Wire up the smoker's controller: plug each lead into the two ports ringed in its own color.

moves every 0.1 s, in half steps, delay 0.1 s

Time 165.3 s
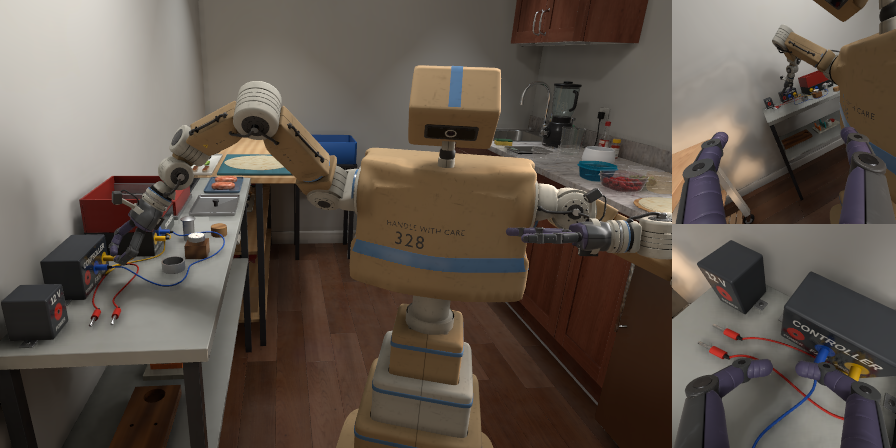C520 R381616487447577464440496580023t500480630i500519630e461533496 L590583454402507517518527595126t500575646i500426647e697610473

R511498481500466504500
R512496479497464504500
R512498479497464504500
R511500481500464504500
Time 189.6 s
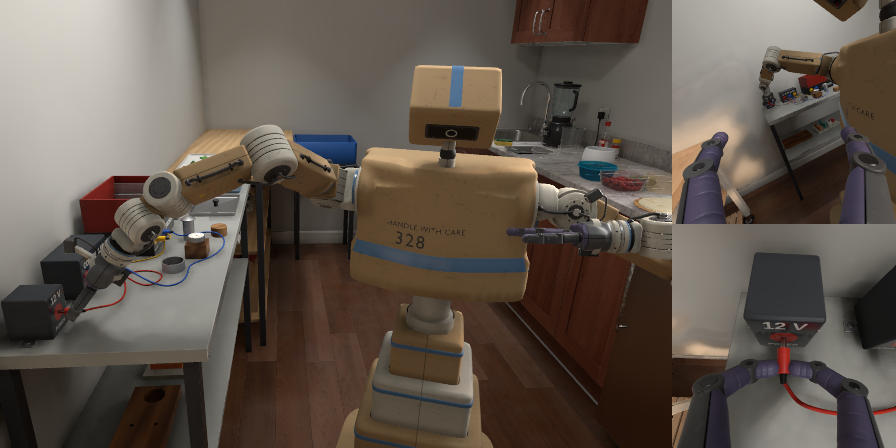C520 R377627448440580494489500599008t500487630i500512631e469552475 L590583454402507517518527595126t500575646i500426647e697610473

hold
hold
R496498502t500518487i500471476
R501498502t500507496i500488493
R507498501t500499500i500501500
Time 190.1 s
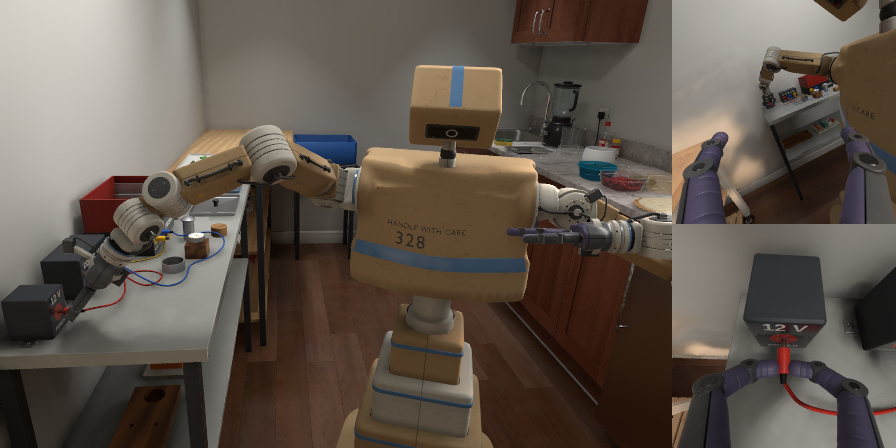C520 R377627448440580494489500599008t500487630i500512631e469552475 L590583454402507517518527595126t500575646i500426647e697610473

R514498502t500497500i500503500
R519498502t500495500i500505500
R517498503t500495499i500505499
R510498502t500498500
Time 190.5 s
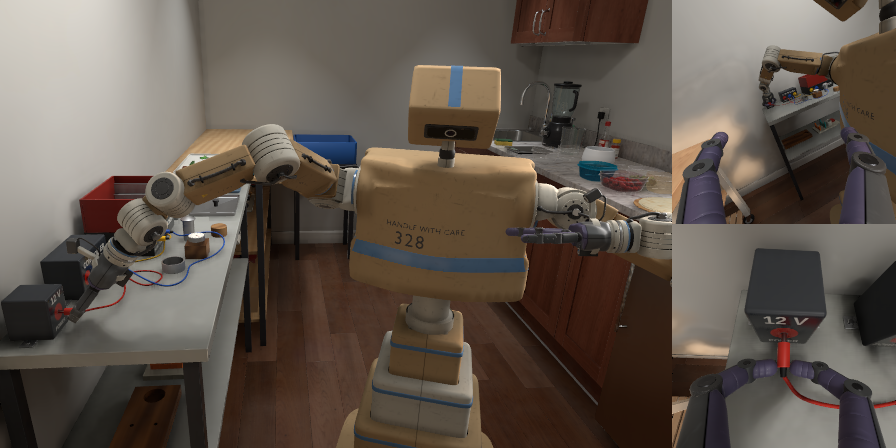C520 R379627448440580494489500599014t500484630i500514631e472552474 L590583454402507517518527595126t500575646i500426647e697610473

R504498503i500501500
Rt500501500
Rt500501500i500499500
Rt500506500i500495500
R504496503t500505500i500495500
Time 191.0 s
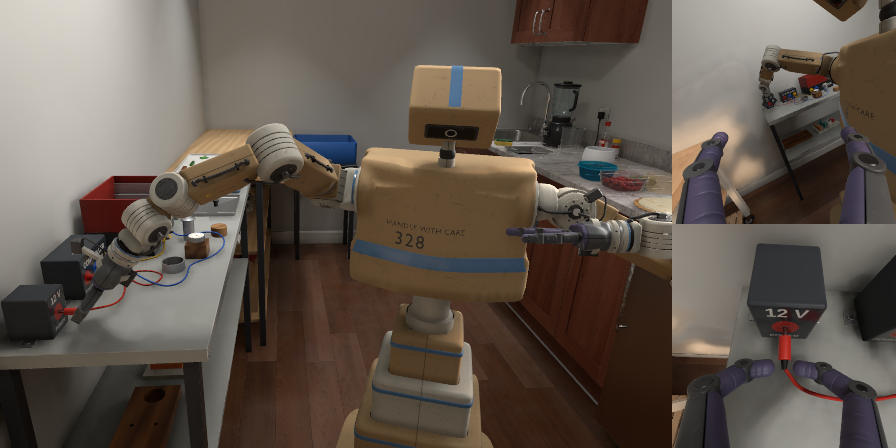C520 R381627448440580494489500599018t500483630i500517631e473551474 L590583454402507517518527595126t500575646i500426647e697610473

Rt500504500i500495500
Rt500503500i500495500
R498498501t500503500i500494499
R492498502t500503500i500494499
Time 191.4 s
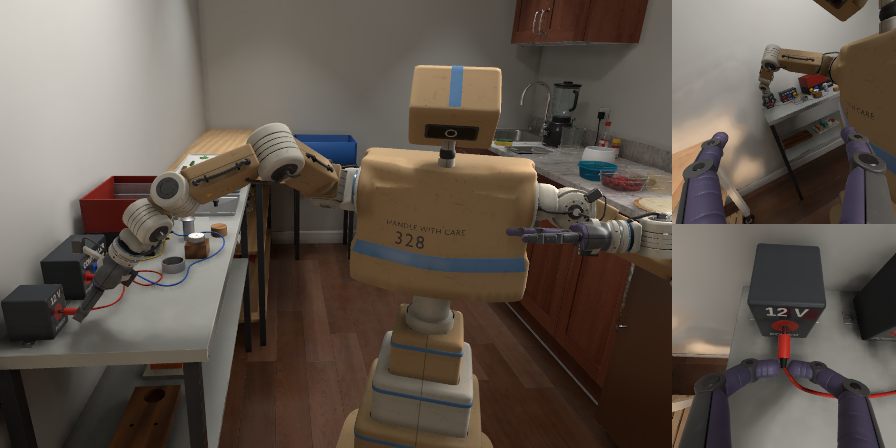C520 R381627448440580494489500599007t500488630i500511631e473551474 L590583454402507517518527595126t500575646i500426647e697610473

R487498500t500501500i500494500
R480498501t500498500
R476498501t500504498i500493496
R470498499t500514491i500480485
